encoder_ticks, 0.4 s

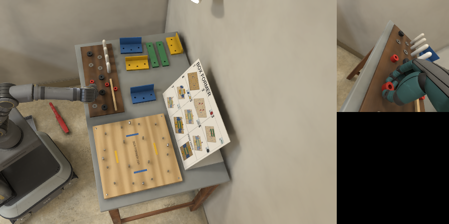R joints 33 22 -2 80 38 74 -89, 491 -163 22, 0 0 -100, 71 71 0, 13, tips 13 28 104, 20 53 105, 6 52 105. Torso joints 271. Base. Camera 139 -927 1375, 38 30 -88, 74 -66 9
2421,2299,2030,2957,2485,2890,1037,13,13,28,104,20,53,105,6,52,105,271,0,0,2048

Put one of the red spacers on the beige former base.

2413,2296,2031,2911,2477,2923,1076,0,14,38,101,19,47,104,5,47,103,271,0,0,2048
